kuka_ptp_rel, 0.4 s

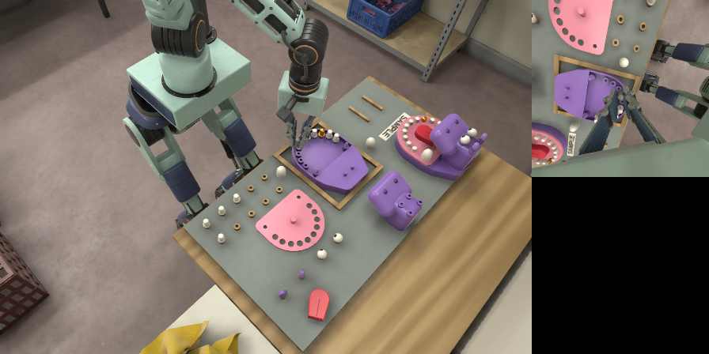R joints 57 18 74 127 -24 50 92, 380 52 103, 1 -1 -100, -87 -50 0, 12. Torso joints 308. Base. Camera 741 -418 865, -38 38 -85, 70 71 0

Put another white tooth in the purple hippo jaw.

PTP_REL {A1 -9.00, A2 1.12, A3 -3.95, A4 2.41, A5 -2.37, A6 -3.53, A7 7.59}
GRIP(0.0)
